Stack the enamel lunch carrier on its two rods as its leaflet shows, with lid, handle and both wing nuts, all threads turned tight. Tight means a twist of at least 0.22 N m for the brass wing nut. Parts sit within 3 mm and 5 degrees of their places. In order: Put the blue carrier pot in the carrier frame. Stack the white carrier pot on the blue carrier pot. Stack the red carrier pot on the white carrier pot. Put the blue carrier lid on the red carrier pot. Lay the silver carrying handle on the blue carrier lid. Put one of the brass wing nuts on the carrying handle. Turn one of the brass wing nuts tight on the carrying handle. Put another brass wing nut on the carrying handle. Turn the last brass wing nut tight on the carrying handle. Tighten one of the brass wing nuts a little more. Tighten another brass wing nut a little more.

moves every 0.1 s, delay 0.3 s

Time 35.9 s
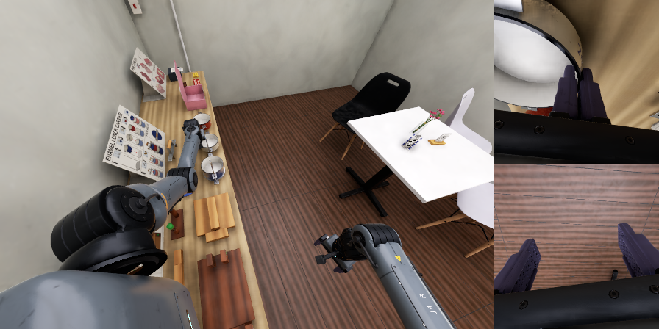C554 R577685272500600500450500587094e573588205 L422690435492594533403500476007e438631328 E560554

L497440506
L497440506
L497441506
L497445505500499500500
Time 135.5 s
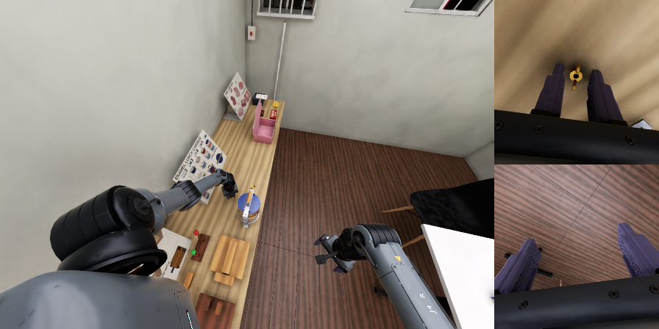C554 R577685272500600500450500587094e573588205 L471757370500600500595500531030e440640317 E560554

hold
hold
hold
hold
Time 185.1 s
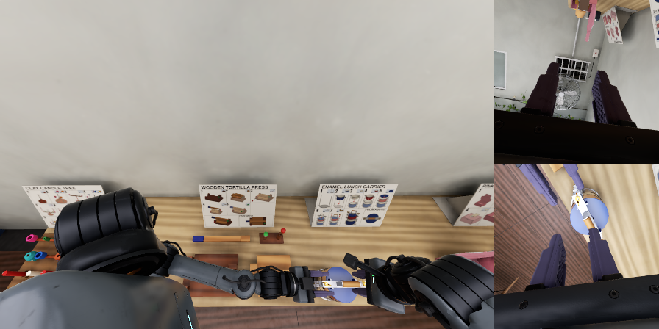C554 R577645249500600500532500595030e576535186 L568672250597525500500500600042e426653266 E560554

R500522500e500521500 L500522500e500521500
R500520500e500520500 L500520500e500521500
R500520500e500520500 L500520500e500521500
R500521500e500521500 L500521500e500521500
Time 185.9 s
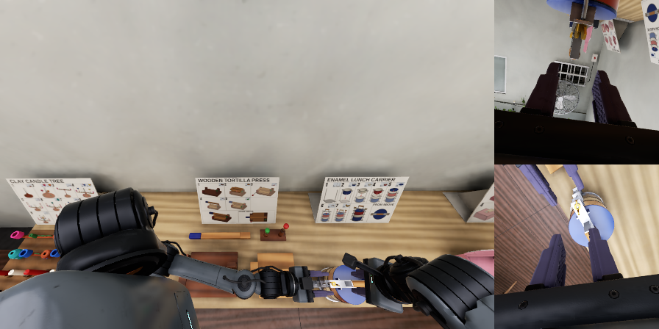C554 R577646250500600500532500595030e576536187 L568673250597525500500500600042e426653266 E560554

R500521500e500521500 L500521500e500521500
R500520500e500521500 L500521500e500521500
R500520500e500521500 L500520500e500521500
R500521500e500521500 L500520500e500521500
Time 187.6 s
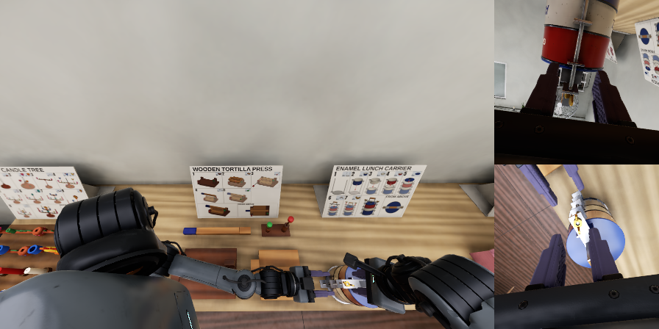C554 R577645250500600500532500595030e576534187 L569672250597525500500500600042e427652266 E560554

R500524500e504517504 L516505500
R500516500e502510503 L513503500
R501508500 L507501500
hold
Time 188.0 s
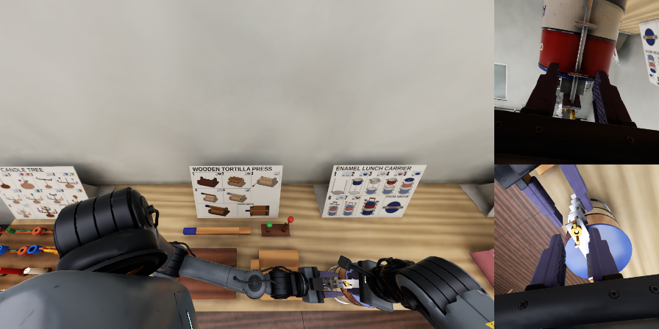C554 R578658249500600499532501595030e580546189 L578674249597524499501499600042e437653265 E560554

hold
R499500500 L499501500500500500460
L500501500500500500460
L500500500500500500460
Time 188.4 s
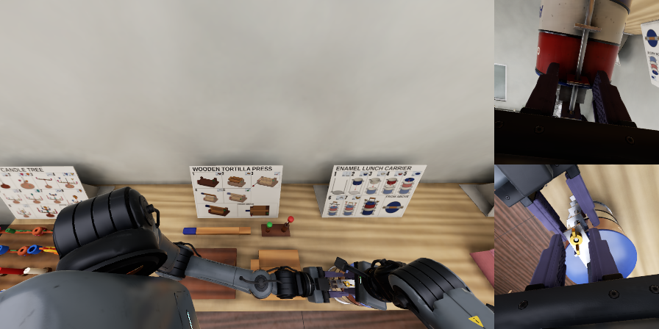C554 R578661249500600500532500595030e580547189 L581674249597525499501499600042e439653265 E560554

hold
L500500500500500500466
hold
hold
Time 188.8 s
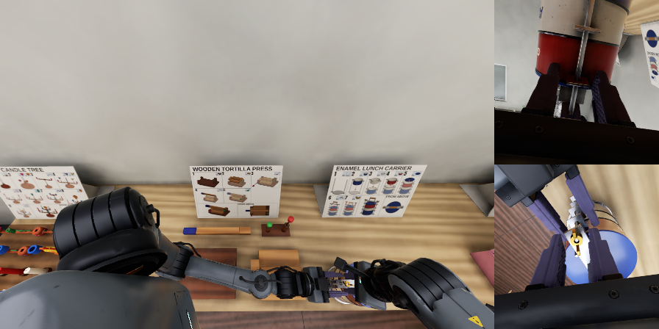C554 R578661249500600500532500595030e580547189 L581675249597524499501499600033e439653265 E560554

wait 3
R500500500500501500470
R500500499500502500500
R500500499500503500500
R500500500500503500500
R500500500500505500500
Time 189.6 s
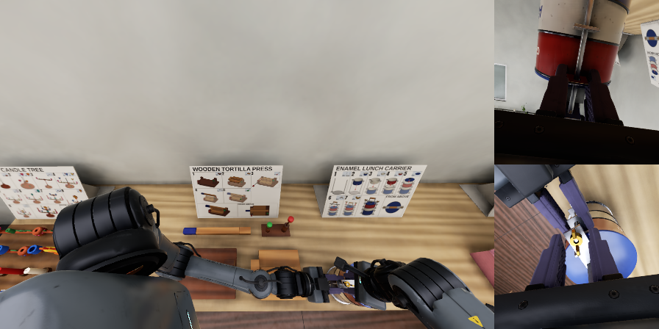C554 R578661249500600500534500594030e580547189 L581674249597524499501499600024e439653265 E560554

R500500500500509500500
R500500500500518500500
R500500500500529500500
R500500500500539500500
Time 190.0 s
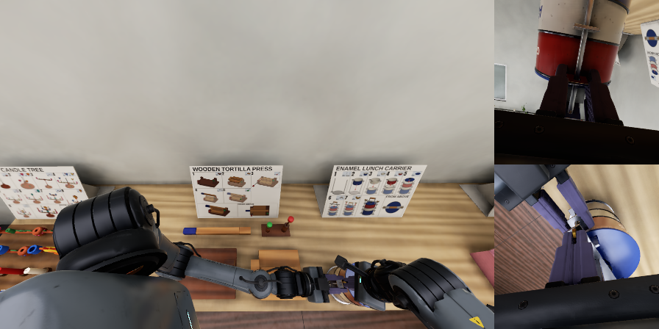C554 R578661249500600500540500592003e580548189 L581674249597524499501499600024e439653265 E560554

R500500500500547500500
R500500500500550500500
R500500500500550500500
R500500500500551500500e503509495
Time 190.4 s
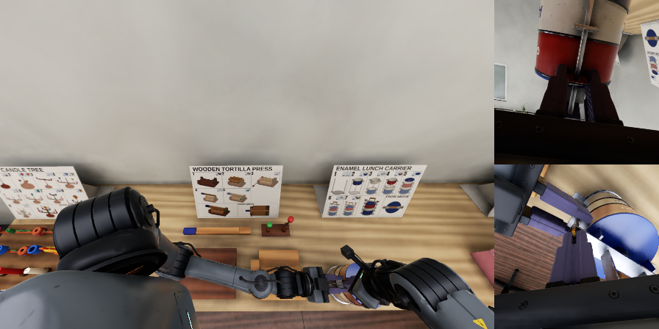C554 R578661249500600500584500554003e582553186 L581674249597524499501499600024e439653265 E560554

R500500500500551500500
R500500500500550500500
R500500500500551500500
R500500500500551500500
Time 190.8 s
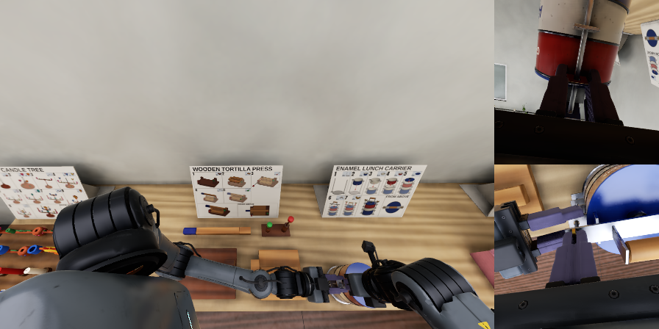C554 R578661249500600500600500490003e583556184 L581675249597524499501499600024e439654265 E560554

R500500500500550500500
R500500500500545500500e501506498
R500500500500539500500e499496502
R500500500500534500500
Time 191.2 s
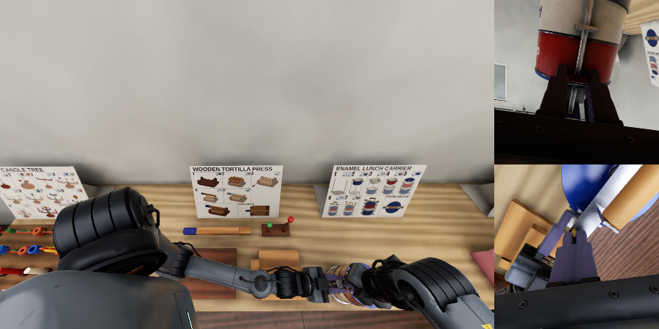C554 R578661249500600500558500419003e585563182 L581675249597524499501499600024e439653265 E560554

R500500500500529500500
R501500500500521500500
R501500500500513500500e500500500
R501500500500510500500
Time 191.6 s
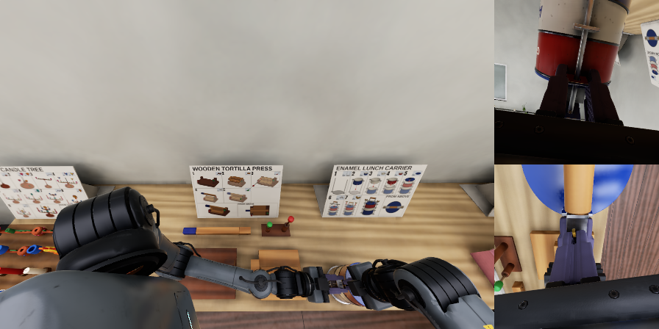C554 R578660249500600500515500401003e584563182 L581674249597524499501499600024e439653265 E560554

R500500500500510500500
R500500500500510500500e500499500
R500500500500511500500e499494502
R501500500500518500500e499494502
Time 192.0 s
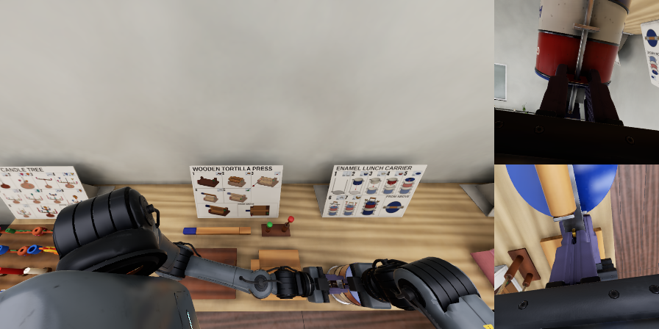C554 R578661249500600500495500400003e585564182 L581674249597524499501499600024e439653265 E560554

R501500500500525500500
R500500500500528500500
R500500500500529500500
R500500500500495500500 L500500500500500500500
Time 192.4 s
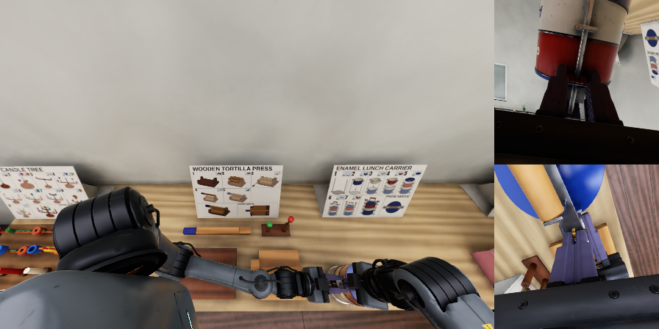C554 R578661249500600500469500405004e584562182 L581674249597524499501499600024e439653265 E560554

hold
hold
hold
hold
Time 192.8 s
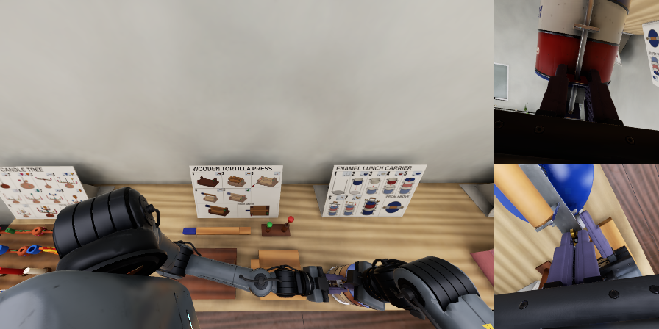C554 R578661249501600500465500406005e585564182 L581674249597524498502499600024e439654266 E560554

R500500499500503500526
hold
hold
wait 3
R500498500500499500500
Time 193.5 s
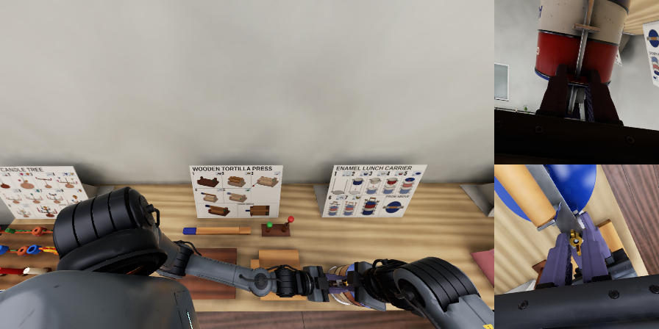C554 R578661249501600500464500407024e585563182 L581674249597524498503499600024e439654266 E560554

R500485500500492500500e499484499
R501472500500482500500e496467500
R503467500500469500500e495464498
R506469500500458500500e494468498
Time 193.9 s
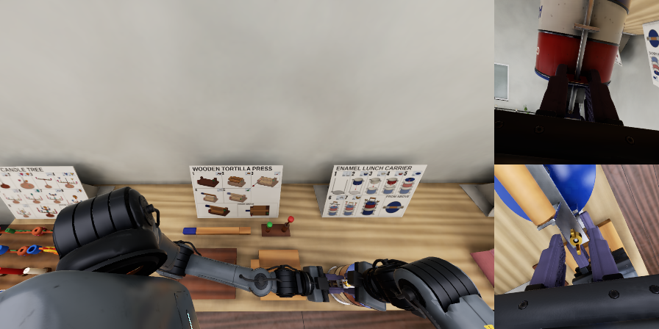C554 R578660249500600500466500406030e585563182 L581674249597524498502499600024e439654266 E560554

R515477499500452500500e495476498
R525486499500450500500e497487498
R533494498500450500500e498493500
R537499498500449500500
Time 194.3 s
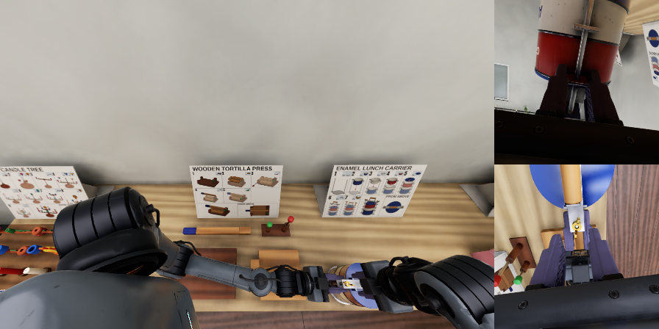C554 R581646249501600501517501402030e583549181 L581674249597524498502499600024e439654266 E560554

R539499499500448500500
R540500498500448500500
R540500498500449500500
R538502499500449500500
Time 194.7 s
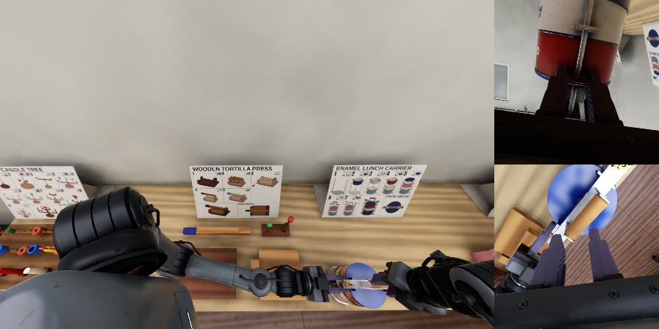C554 R595644248500600501581500442030e581544181 L581674249597524498502499600024e439654266 E560554

R531507499500450499500e498506513
R524512499501453499500e504519506
R514515499500462500500e506523501
R506514499500473500500e505520500
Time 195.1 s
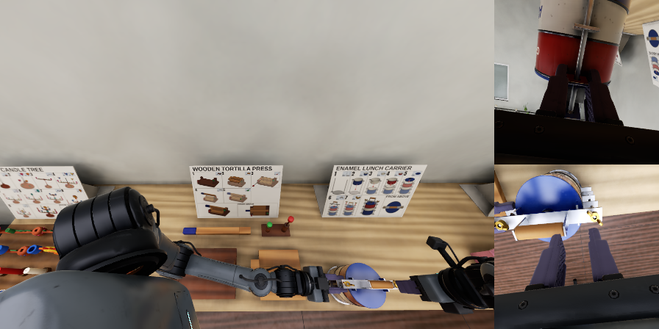C554 R614645248500600500597500525030e579543188 L581674249597524498502499600024e439654266 E560554

R501509499500485500500
R500504499
hold
hold
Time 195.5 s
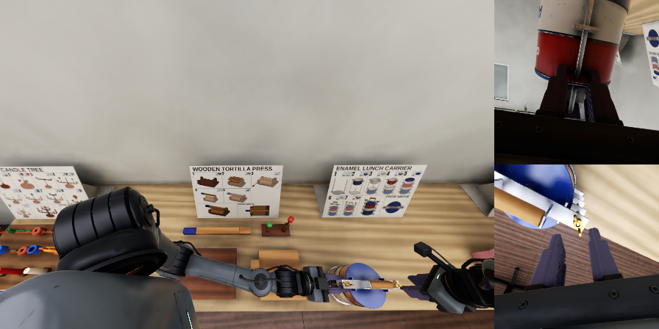C554 R618650247499600500579500562030e581551189 L581674249597524498502499600024e439653266 E560554

R500511501500498499500
R501522502500496499500e502517504
R500524502e503523503
R500519501
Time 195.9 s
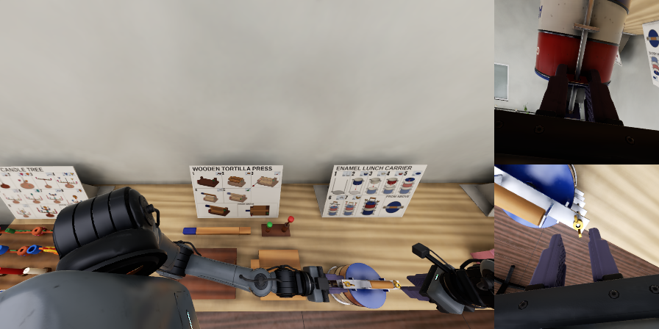C554 R618651248500600500577500564030e581551189 L581674249597524498502499600024e439654266 E560554

R500511499
hold
hold
hold
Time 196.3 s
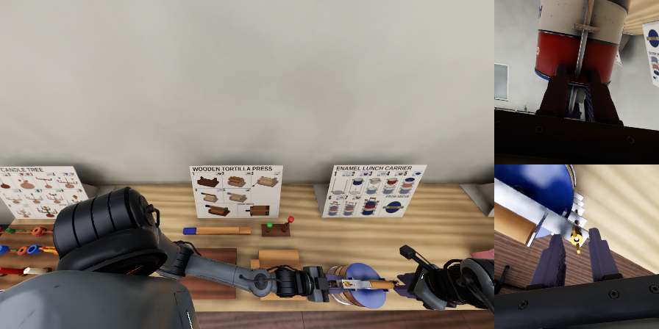C554 R618660248500600500575500566030e582559190 L581674249597524498502499600024e439654266 E560554

R501500500500501500470
hold
R500500500500502500500
R499500500500503500500
R500500500500505500500
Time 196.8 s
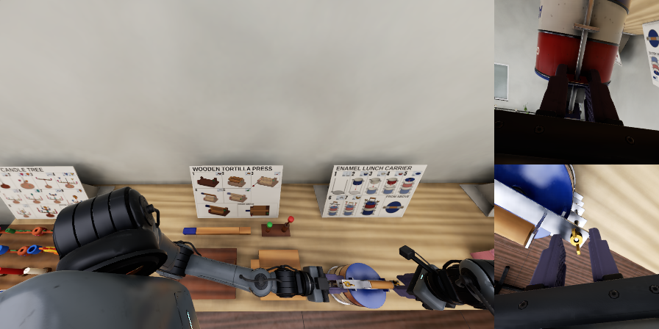C554 R618660248500600500576500565030e582560190 L581674249597524498502499600024e439654266 E560554

R500500500500509500500
R500500500500519500500
R500500500500529500500
R500500500500539500500
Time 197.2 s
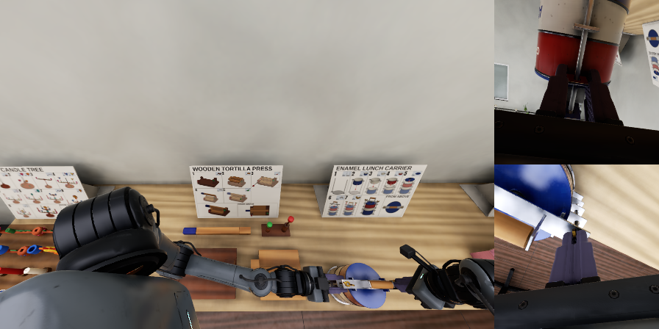C554 R618660248500600500581500559003e582560190 L581674249597524498502499600024e439654266 E560554

R500500500500547500500
R500500500500551500500
R500500500500549500500
R500500500500537500500
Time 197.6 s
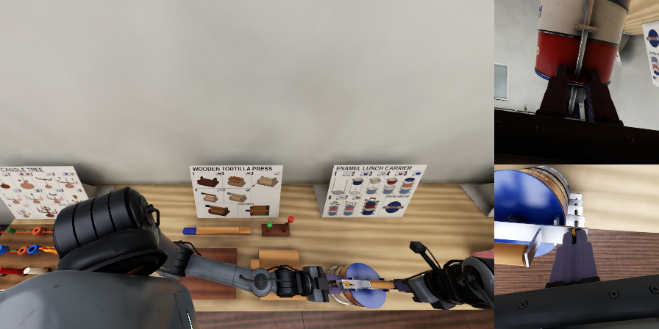C554 R618660248500600500599500516003e583563189 L581674249597524498502499600024e439654266 E560554

R500500500500524500500
R500500500500518500500
R500500500500517500500e500497501
R500500500500518500500
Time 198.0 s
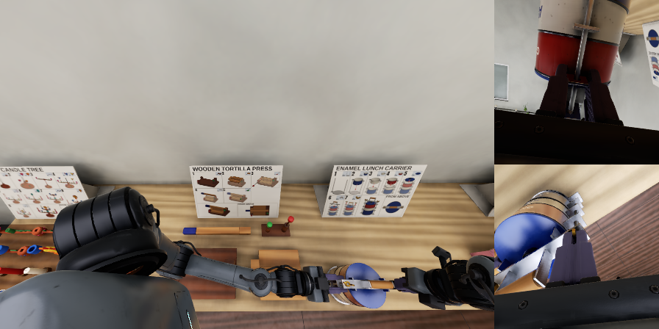C554 R618660248500600500590500456003e583567188 L581674249597524498502499600024e439654266 E560554

R500500500500520500500
R500500500500532500500e501500500
R500500500500544500500
R500500500500550500500e501499500
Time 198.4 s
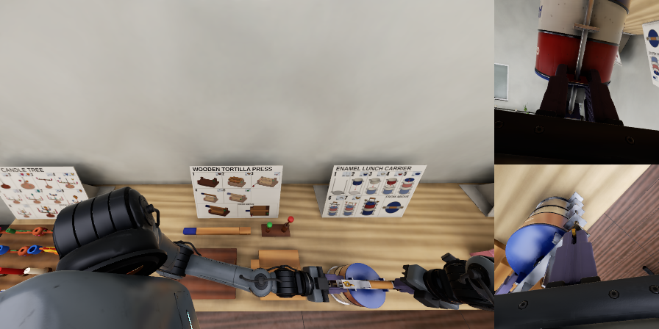C554 R618661248500600500575500434003e583568188 L581675249597524498502499600024e439653266 E560554

R500500500500550500500
R500500500500545500500e500497501
R500500500500539500500
R500500500500527500500
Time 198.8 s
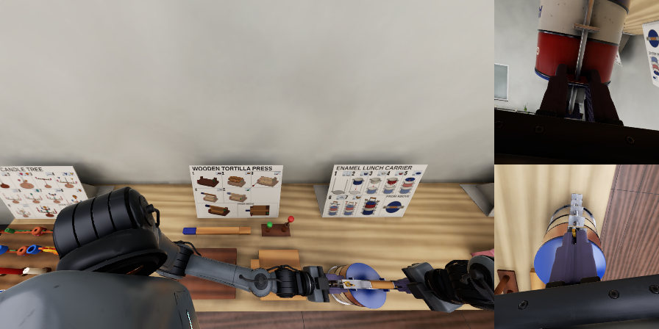C554 R618660248500600500520500402003e583567188 L581674249597524498502499600024e439653266 E560554

R500500500500516500500
R500500500500496500500 L500500500500500500500
hold
hold
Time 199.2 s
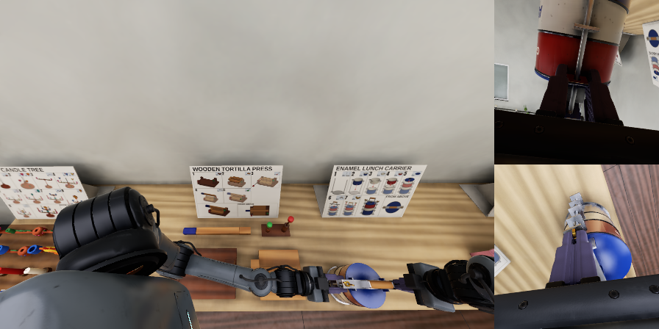C554 R618661248500600500472500404003e583568188 L581675249597524498502499600024e439654266 E560554

hold
hold
R500500500500505500500
R500500500500510500500
R500500500500508500500
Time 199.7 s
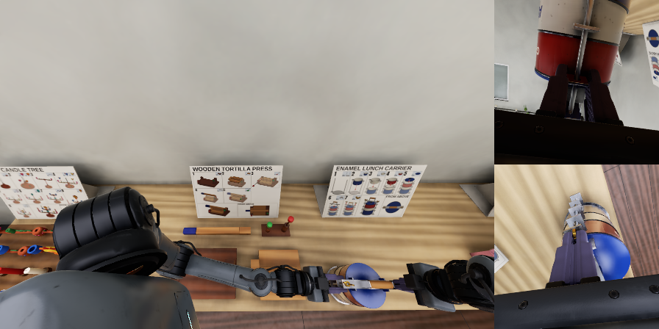C554 R618661248500600500477500403003e583568188 L581675249597524498502499600024e439654266 E560554

hold
hold
R500500500500502500531 L500500500500500500521
hold
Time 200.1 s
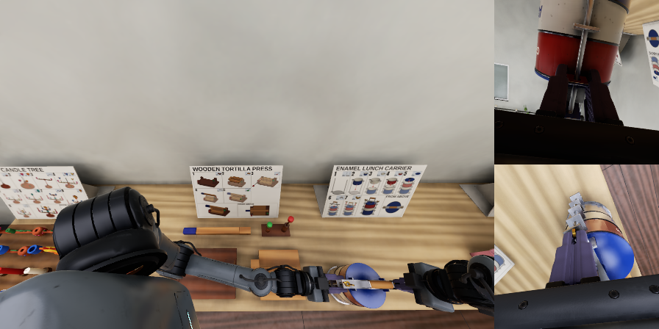C554 R618661248500600500469500405003e583569188 L581675249597524498502499600024e439654266 E560554

hold
hold
hold
hold
hold
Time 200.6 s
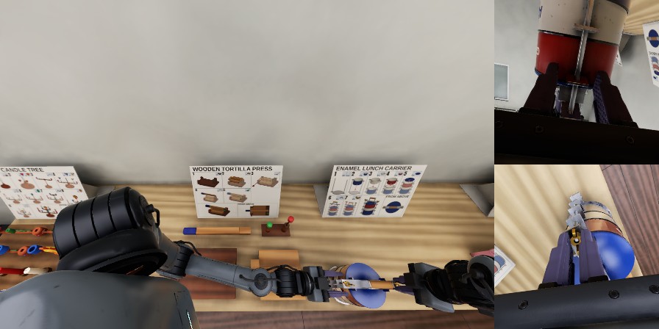C554 R618661248500600500468500405020e583569188 L581675249597524498502499600045e439654266 E560554

hold
R500493500e499491500 L495499500
R500480500e500479498 L485496500
R497467498e500471494 L476493500
R492460494e500465487 L471490501
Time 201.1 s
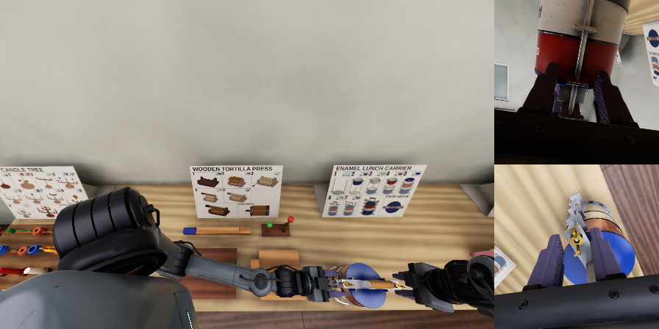C554 R618661248500600500468500405034e583569188 L581674249597524498502499600045e439654266 E560554

R484461488e500463479 L471487500
R474469480e501469468 L472483501
R471477478e500474469 L475481500
R476483482e498479476 L479483500
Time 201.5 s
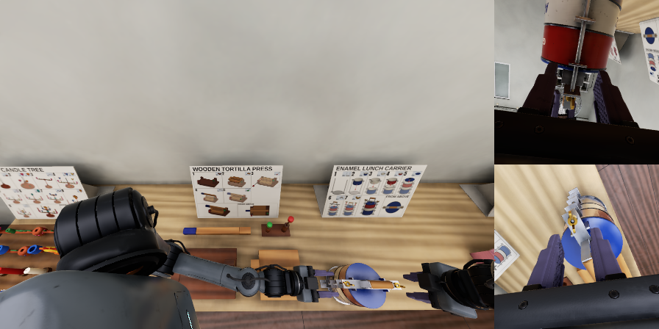C554 R615646246501600500468500405034e583557185 L570671249597525498503499600045e429653267 E560554

R485490489 L487489500
R494496496
L500499500
hold
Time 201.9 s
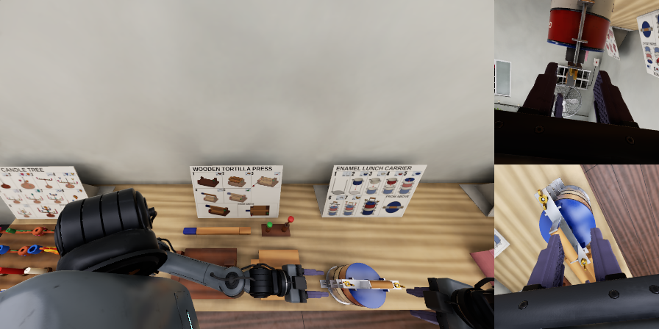C554 R604636238501600500468500405034e583545172 L559663250597525498502499600045e418650268 E560554

hold
L500500500
hold
hold
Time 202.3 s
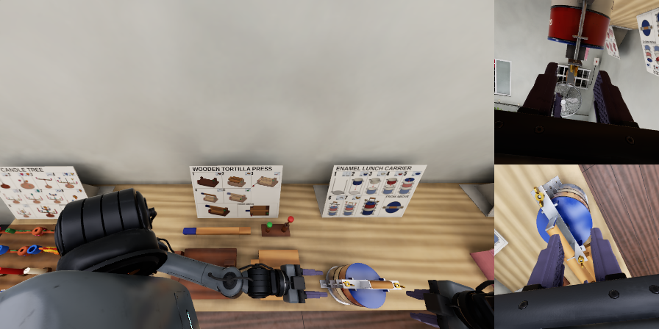C554 R604636238500600500468500405034e583544171 L559663250597524498502499600045e417650268 E560554

hold
hold
hold
hold
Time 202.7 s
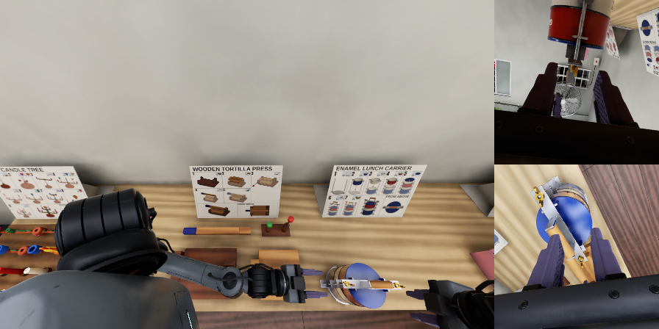C554 R604636238500600500468500405034e583544171 L559663250597524498502499600045e417650268 E560554

hold
hold
hold
hold
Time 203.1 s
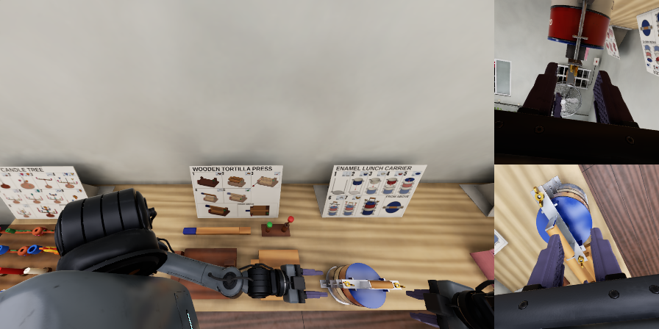C554 R604636238500600500468500405034e583544171 L559663250597524498502499600045e417650268 E560554

done
